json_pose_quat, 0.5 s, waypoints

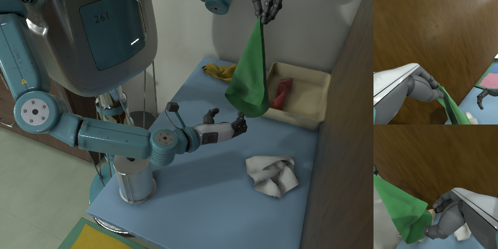R 505 32 1049, -30 93 -21, 95 31 2, 51, tips 15 14 124, 21 80 125, 4 80 125. L 490 187 1263, 30 -39 -87, -93 9 -36, 0, tips 16 -40 125, 22 -51 126, 6 -48 124. Base. Camera 791 -495 1582, -45 55 -70, 77 63 0
{"right": {"position": [0.505, 0.032, 1.049], "rotation": [0.506, -0.453, -0.630, -0.376], "gripper": 0.051, "thumb": [0.015, 0.014, 0.124], "index": [0.021, 0.080, 0.125], "middle": [0.004, 0.080, 0.125]}, "left": {"position": [0.490, 0.187, 1.263], "rotation": [0.014, 0.625, -0.737, 0.256], "gripper": 0.000, "thumb": [0.016, -0.040, 0.125], "index": [0.022, -0.051, 0.126], "middle": [0.006, -0.048, 0.124]}, "base": [0.000, 0.000, 0.000]}

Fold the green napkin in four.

{"left": {"thumb": [0.019, -0.070, 0.112], "index": [0.019, -0.030, 0.116], "middle": [0.005, -0.039, 0.120]}}
